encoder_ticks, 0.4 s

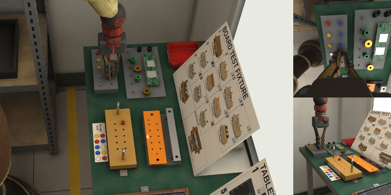R joints 6 32 35 86 0 28 -65, 598 -54 49, -1 0 -100, 86 -51 -1, 9. Torso joints 263. Camera -51 -949 1386, 41 44 -80, 79 -61 7
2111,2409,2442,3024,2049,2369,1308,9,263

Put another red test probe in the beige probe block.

2111,2401,2440,3029,2049,2375,1308,0,263
